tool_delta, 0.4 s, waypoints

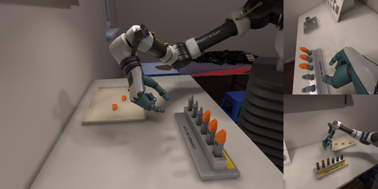R 55 245 434, 79 60 -11, -39 36 -85, 19, tips 15 23 124, 15 71 126, 7 44 74, -10 40 66, -21 39 59. Base. Camera 366, -2 44 90, 100 4 0

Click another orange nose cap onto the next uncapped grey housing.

R397501446463460545501t500500500i500499499m500500500r500500500l500500500 B500500500
